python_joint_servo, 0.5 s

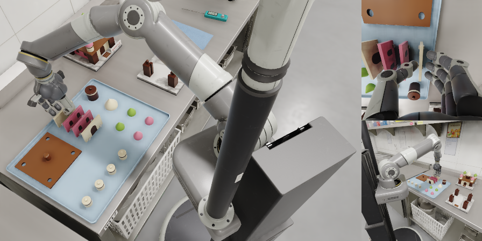R joints -14 65 41 70 -63 71 9, 607 408 69, 0 0 -100, 85 52 0, 18, tips 0 -21 176, 30 20 178, 0 20 178, -30 20 178. Torso joints 890. Base. Camera -227 360 1031, 49 -28 -83, -49 -87 1
arm.servo_j([-0.251, 1.126, 0.716, 1.227, -1.097, 1.238, 0.151])
arm.gripper.move(0.018)
arm.move_thumb(0.000, -0.021, 0.176)
arm.move_index(0.030, 0.020, 0.178)
arm.move_middle(0.000, 0.020, 0.178)
arm.move_ring(-0.030, 0.020, 0.178)
torso.move(0.890)
base.move(0.000, 0.000, 0.000)

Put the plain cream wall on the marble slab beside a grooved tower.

arm.servo_j([-0.255, 1.144, 0.708, 1.224, -1.099, 1.215, 0.163])
arm.gripper.move(0.017)
arm.move_thumb(0.000, -0.020, 0.176)
arm.move_index(0.030, 0.019, 0.178)
arm.move_middle(0.000, 0.018, 0.178)
arm.move_ring(-0.030, 0.018, 0.178)
